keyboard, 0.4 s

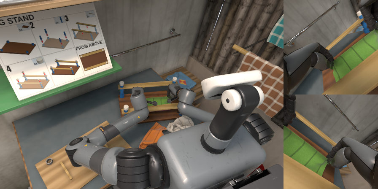R 228 826 816, -7 95 29, -21 -30 93, 0, tips 15 39 123, 24 49 124, 6 49 124, -13 48 121. L 37 827 776, -2 96 29, 6 29 -95, 0, tips 17 -47 122, 25 -59 124, 6 -55 125, -13 -51 121. Base. Camera 1730, 5 71 70, 100 -7 0

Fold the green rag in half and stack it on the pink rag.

R> a2 f5 w8 i1 e1 L> a2 f6 w7 i1
